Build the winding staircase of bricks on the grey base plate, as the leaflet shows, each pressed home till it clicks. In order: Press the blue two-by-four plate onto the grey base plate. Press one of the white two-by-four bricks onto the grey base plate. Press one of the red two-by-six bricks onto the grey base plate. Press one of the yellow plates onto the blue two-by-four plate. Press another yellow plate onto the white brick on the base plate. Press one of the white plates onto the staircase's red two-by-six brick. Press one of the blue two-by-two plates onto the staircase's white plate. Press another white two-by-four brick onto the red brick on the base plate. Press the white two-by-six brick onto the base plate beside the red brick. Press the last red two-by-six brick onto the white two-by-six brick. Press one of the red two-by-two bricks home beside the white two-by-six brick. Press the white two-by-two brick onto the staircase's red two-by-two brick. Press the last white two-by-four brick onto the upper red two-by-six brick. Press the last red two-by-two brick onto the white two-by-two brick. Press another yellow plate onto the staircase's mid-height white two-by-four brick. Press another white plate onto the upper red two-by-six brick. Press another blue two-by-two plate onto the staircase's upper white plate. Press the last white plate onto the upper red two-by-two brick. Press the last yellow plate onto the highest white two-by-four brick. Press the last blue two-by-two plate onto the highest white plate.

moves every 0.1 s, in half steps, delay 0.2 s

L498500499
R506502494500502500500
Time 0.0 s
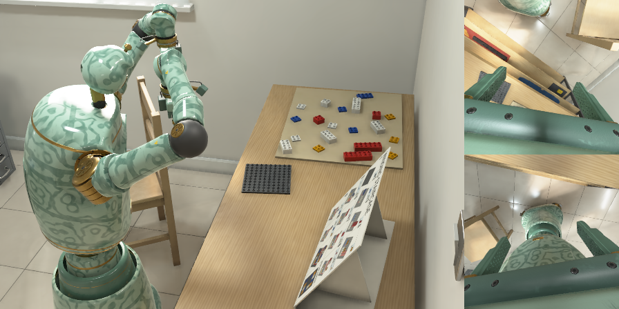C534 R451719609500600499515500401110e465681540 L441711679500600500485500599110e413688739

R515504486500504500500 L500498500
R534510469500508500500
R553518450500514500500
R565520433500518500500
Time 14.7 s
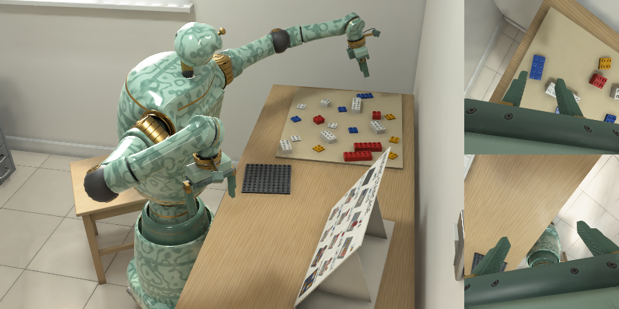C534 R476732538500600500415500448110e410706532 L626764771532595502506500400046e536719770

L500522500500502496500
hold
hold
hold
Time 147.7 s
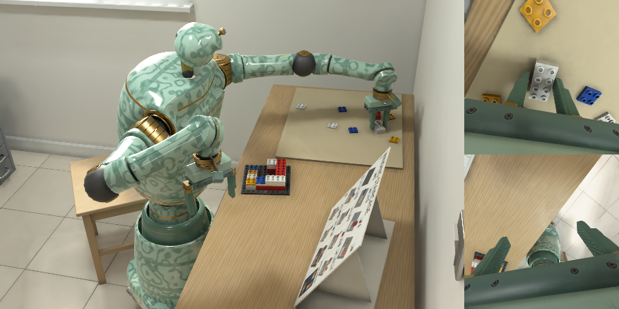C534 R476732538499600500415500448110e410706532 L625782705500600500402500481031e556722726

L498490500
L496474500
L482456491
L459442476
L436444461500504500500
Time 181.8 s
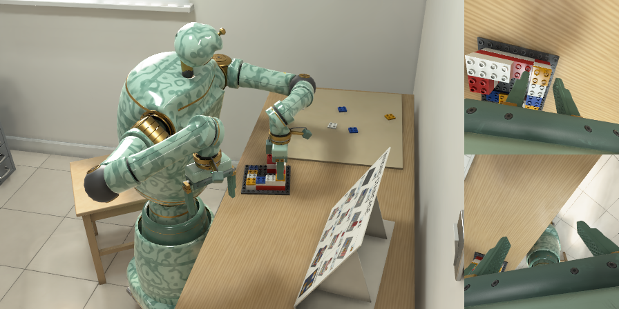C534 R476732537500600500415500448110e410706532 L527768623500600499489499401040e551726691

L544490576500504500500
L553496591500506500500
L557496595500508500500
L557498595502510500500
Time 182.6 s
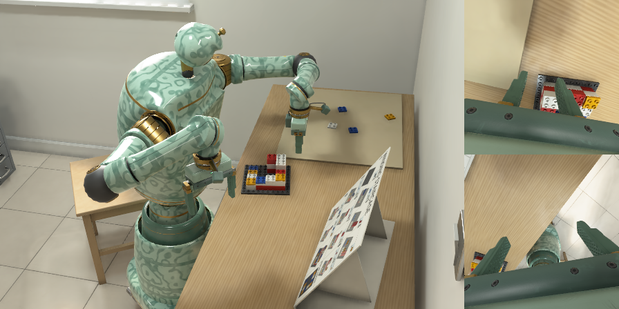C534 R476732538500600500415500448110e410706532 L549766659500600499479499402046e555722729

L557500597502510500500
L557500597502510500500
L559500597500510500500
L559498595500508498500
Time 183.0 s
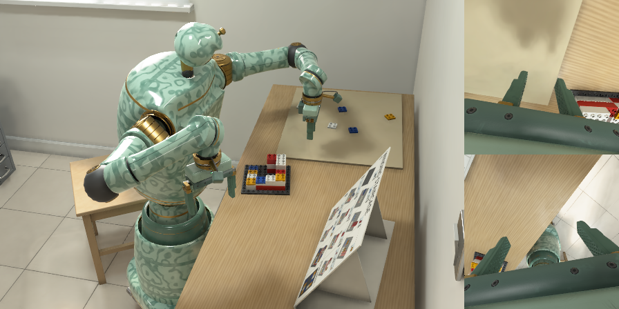C534 R476732538500600500415500448110e410706532 L562766679499600499471499404046e549720749

L557500595502508498500
L557504595502510500500
L557510593500510500500
L554524589
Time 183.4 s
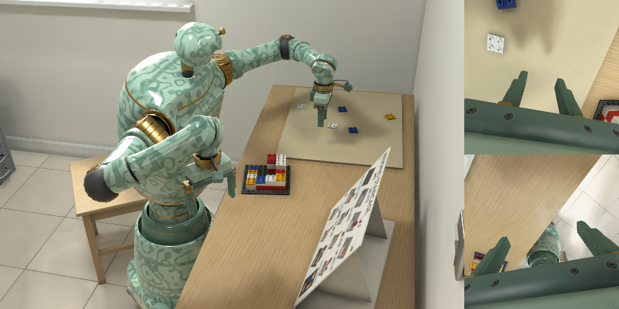C534 R476732538500600500415500448110e410706532 L575766700500600499465499406046e541719763

L548536579502502500500
L533540554
L515536525
L504522508
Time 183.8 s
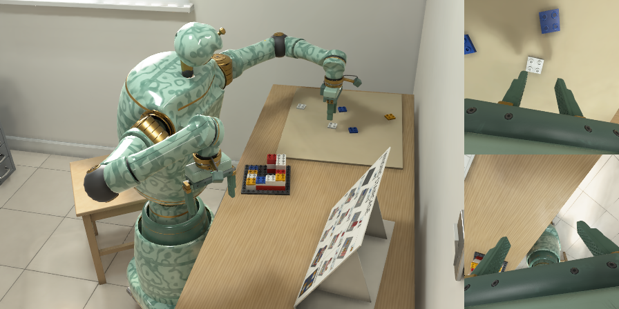C534 R476732538500600500415500448110e410706532 L584773713499600500463499407046e536721769

L500508502500500498500
hold
hold
hold
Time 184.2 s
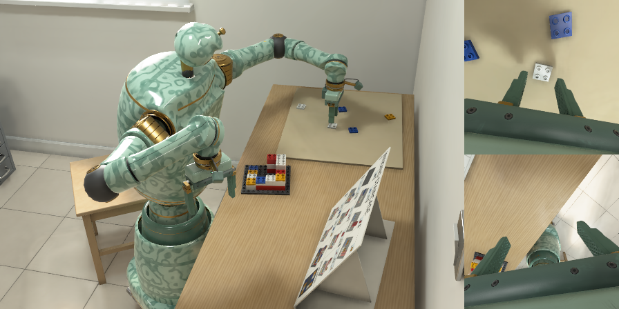C534 R476732538500600500415500448110e410706532 L584776714500600500463500407046e536722770

hold
L498498498
hold
hold
L500498500
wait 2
L500506500
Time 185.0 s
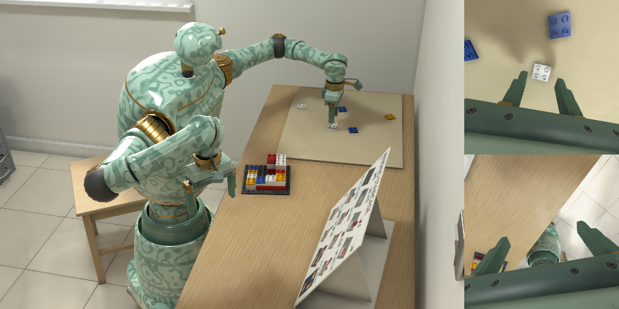C534 R476732538499600500415500448110e410706532 L584775714500600500463500407046e536722770

L500514500
L500526500
L498532500
L498528502
L500518502
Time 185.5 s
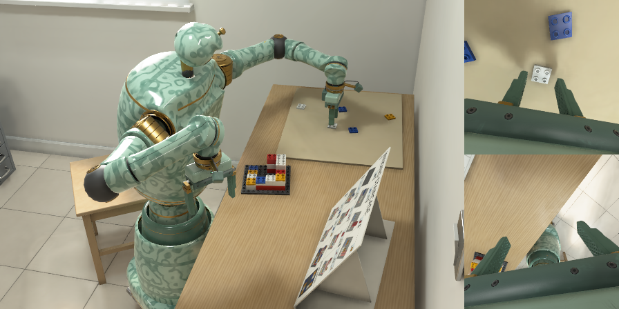C534 R476732538499600500415500448110e410706532 L584781714500600500463500407046e536723769

L500508500
hold
hold
hold
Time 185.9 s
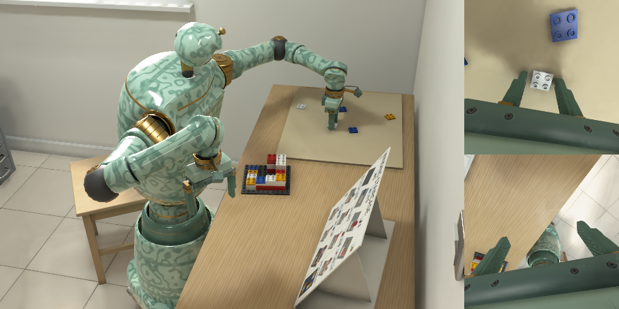C534 R476732538500600500415500448110e410706532 L584783714500600500463500407046e536724769

L500500502500500500474
hold
hold
hold
L498490500
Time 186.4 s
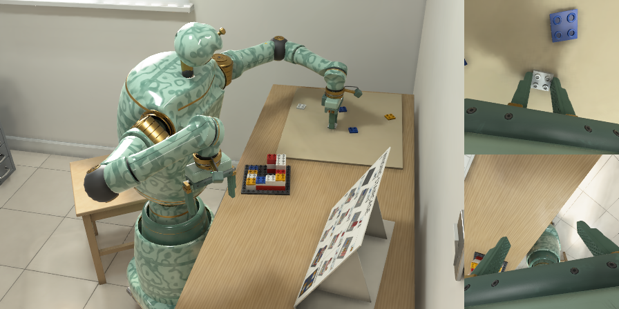C534 R476732538500600500415500448110e410706532 L584783714500600500463500407031e536724769

L498474498
L493454490500502500500
L481432473
L466430452500510500500
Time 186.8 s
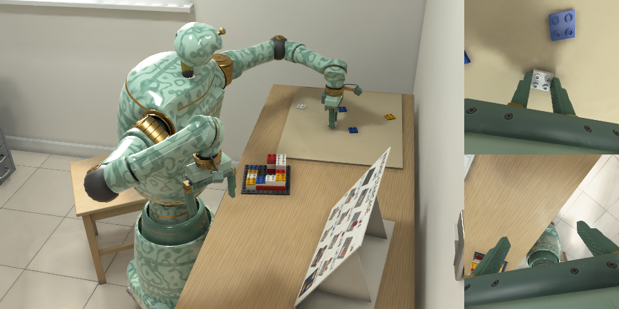C534 R476732538499600500415500448110e410706532 L584778713500600500462500407031e536723769

L455442436500520500500
L452462427500530502500
L452478427500534502500
L452490427500536500500
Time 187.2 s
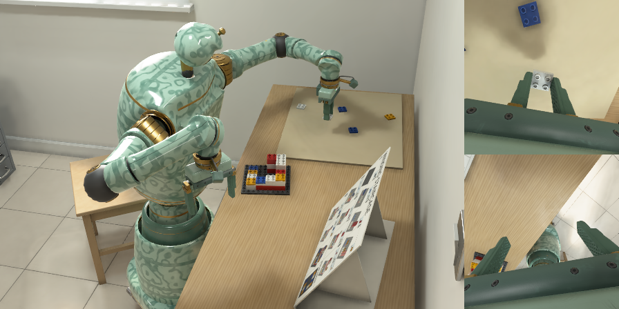C534 R476732538499600500415500448110e410706532 L574765699500600500447500415031e540719765

L450496427500538500500
L452498429498538502500
L452500429498536502500e526490453
L452500429500536500500e527490449
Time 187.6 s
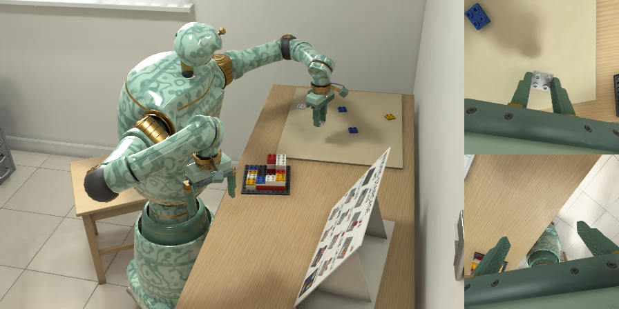C534 R476732538499600500415500448110e410706532 L565765685500600500428500430031e546718756

L452498429500538500500
L452500429498538500500
L452500429498536500500
L452498427498536500500
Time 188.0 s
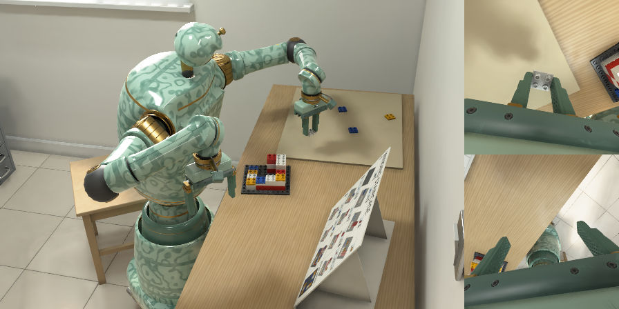C534 R476732538499600500415500448110e410706532 L554765670500600500412500452031e552717743

L454498428500538502500
L454500430500538502500
L452500429498536500500
L452498427498536500500
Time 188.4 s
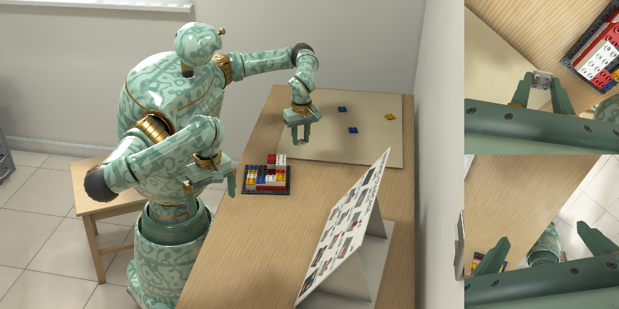C534 R476732538499600500415499448110e410706532 L543765653500600500402500481031e555716727

L452498427498536500500
L452500427498534500500
L450502423498526500500
L455506434500516500500
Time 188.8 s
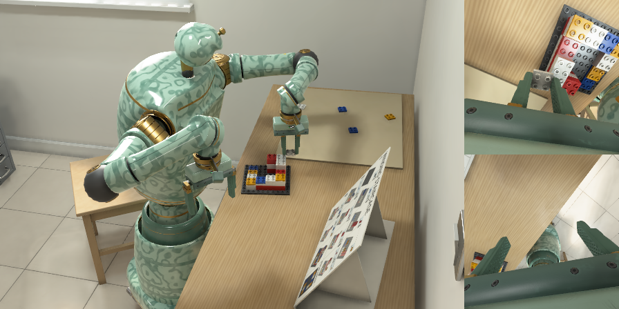C534 R476732538499600500415499448110e410706532 L533765639500600500400500504031e556714709

L470510458
L485510481498502500500
hold
hold
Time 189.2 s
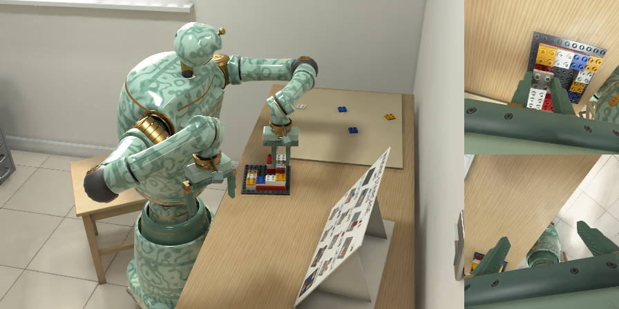C534 R476732537499600500415500448110e410706532 L526767629500600500401500512031e554715698

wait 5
L500498502
hold
hold
L500500500
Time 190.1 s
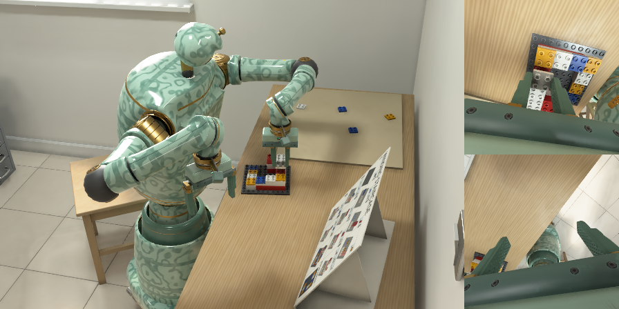C534 R476732538500600500415500448110e410706532 L527767629500600499401500512031e554715698

hold
L500504502
L500508504500498500500
L500516502
L498522502
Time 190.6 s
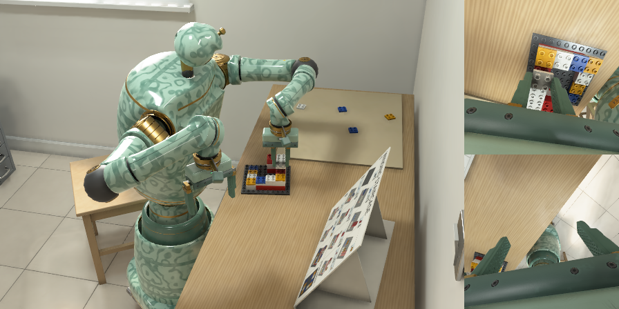C534 R476732538500600500415500448110e410706532 L527768630500600499401500511031e554716698

L498520502
L500514502
L500510502
L500506502
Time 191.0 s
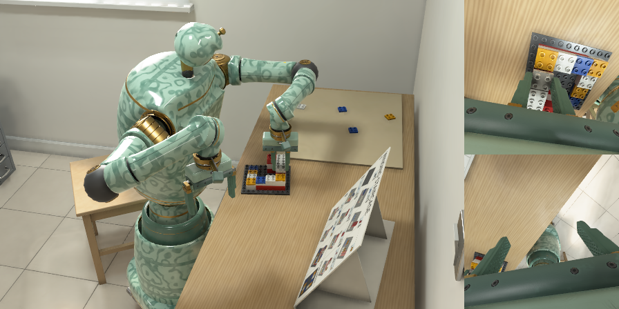C534 R476732538499600500415500448110e410706532 L527772630500600499401500511031e554718698

L500504502
L500506500
L498510500
L498512500
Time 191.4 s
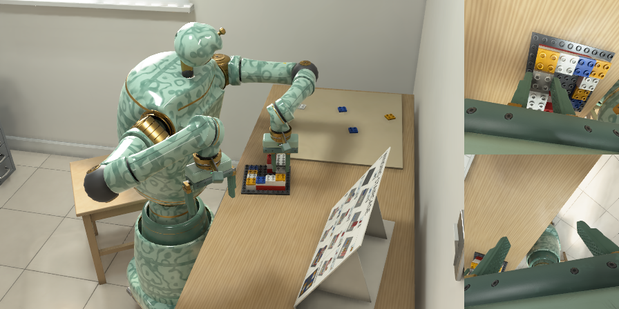C534 R476732538500600500415500448110e410706532 L527773630500600499401500511031e554719699

L498516500e500518498
L500516500
L500514502
hold
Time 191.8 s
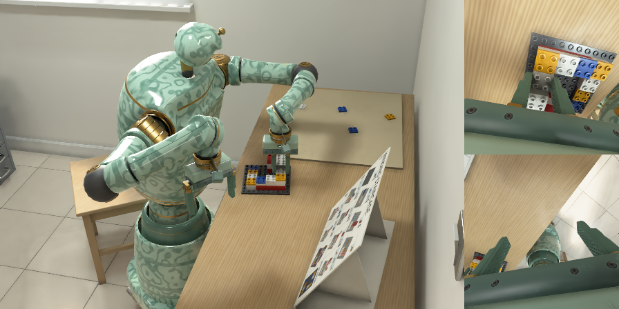C534 R476732538500600500415500448110e410706532 L527774630500600499401500511031e554721699

hold
L498506502
L498500502502500502510
L498498502502500502509
L500498500
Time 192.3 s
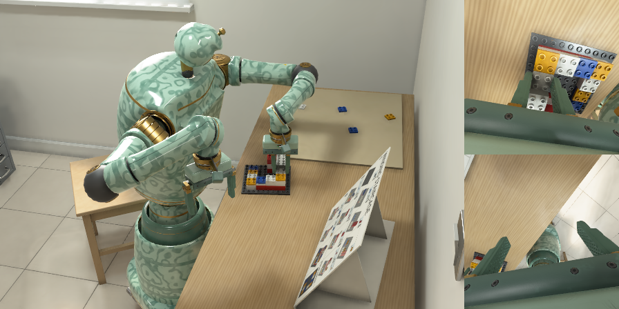C534 R476732538499600500415500448110e410706532 L527774630499600499401499511040e554721699

hold
L500496500
L498484502
L500468502
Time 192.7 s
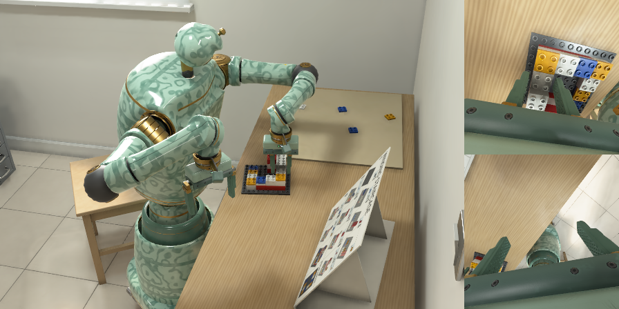C534 R476732538500600500415500448110e410706532 L527774630499600500401499511040e554721699

L506464506
L515468517500500500506
L536478540
L557488559500498500500
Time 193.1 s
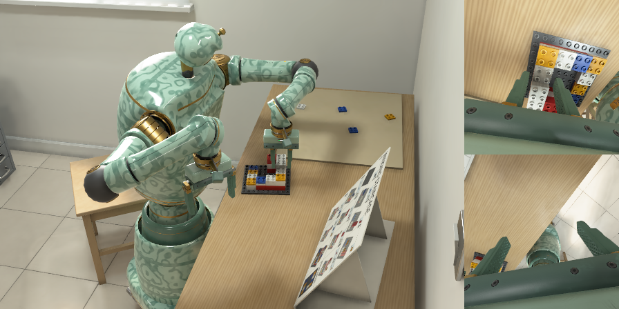C534 R476732537500600500415500448110e410706532 L529767632499600500401499511046e554716701

L570494572
L574498578500496500500
L574498578
L576498578502496500500
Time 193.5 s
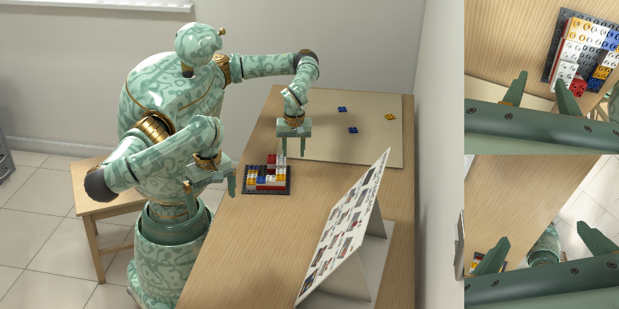C534 R476732538500600500415500448110e410706532 L543766645499600499400499509046e556714718

L576498578502496500500
L576500578500496500500
L576500580500496498500
L576498578502496498500
